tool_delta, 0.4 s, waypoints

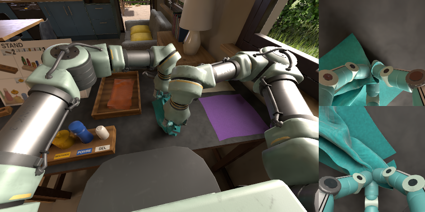R 54 407 270, -5 98 17, 11 17 -98, 0, tips 0 -7 145, 10 3 146, -6 3 144. L 13 421 451, -6 97 23, -16 -24 96, 6, tips 0 10 145, 9 -6 145, -10 -4 144. Base. Head -10 48. Camera 471, 0 75 66, 100 0 0

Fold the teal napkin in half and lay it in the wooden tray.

R499497492500501499499t500506497i489496494m507497496 L501506491499499500494t500493496i491507495m509503495 B500500500 E500500
